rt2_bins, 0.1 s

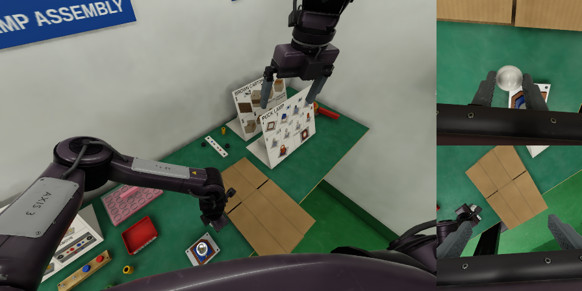R 446 -237 527, 0 0 -100, 0 -100 0, 110. L 319 -27 73, 1 0 -100, -88 -47 -1, 37. Base. Camera 132 -15 780, 62 -10 -78, -16 -99 0

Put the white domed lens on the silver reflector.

0 128 128 128 128 128 128 0 115 137 132 128 128 128 181 128 128 128
